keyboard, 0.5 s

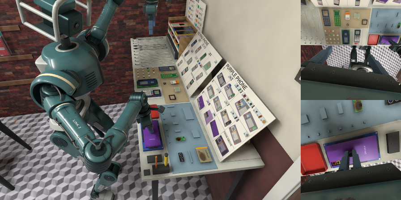R -11 733 631, 24 97 2, 11 0 -99, 11. L 3 375 1028, 0 100 0, -11 0 -99, 110. Base. Camera 776, -1 65 76, 100 2 0

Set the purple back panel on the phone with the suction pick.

R> d1 f5 s1 i4 j1 x11
